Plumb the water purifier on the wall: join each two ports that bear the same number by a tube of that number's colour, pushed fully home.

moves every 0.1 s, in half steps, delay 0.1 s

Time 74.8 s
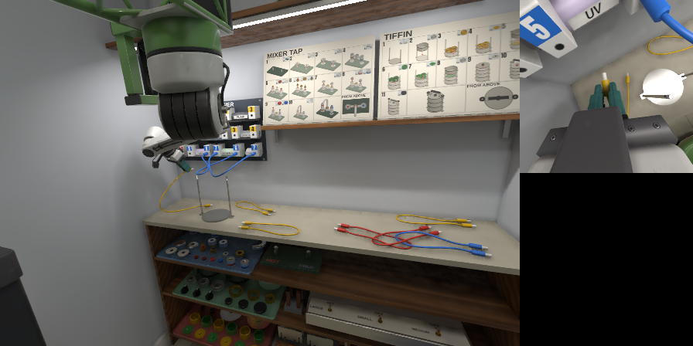C515 R404564539533578553578509438014e458509467

R503370496523504508500e538444503
R507372493523506508500e529444499
R512370490519508506500e529438495
R526382479512506500500e530438493
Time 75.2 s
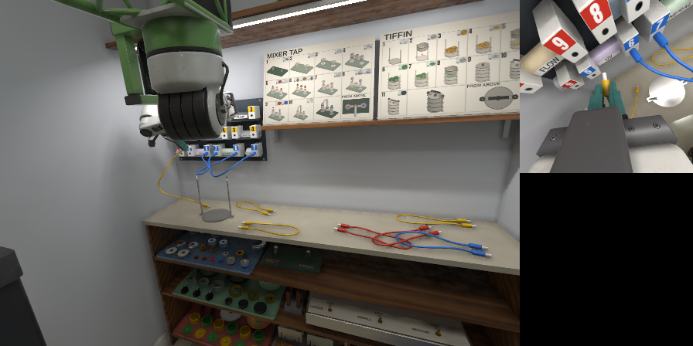C515 R405536538530570565575525439014e466496467

R547396466503502494500e545440490
R572422451494488487500e579444482
R590444442487474483500e609452472
R599458437481466484500e625462461
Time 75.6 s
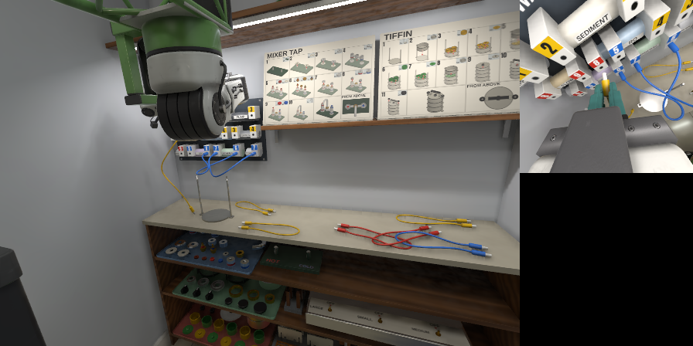C515 R417517530531568567579521443014e478483465

R599468439478464486500e627470451
R602500454476468489500e616490449
R602534475475476493500e605516451
R587564504480488496500e573536467
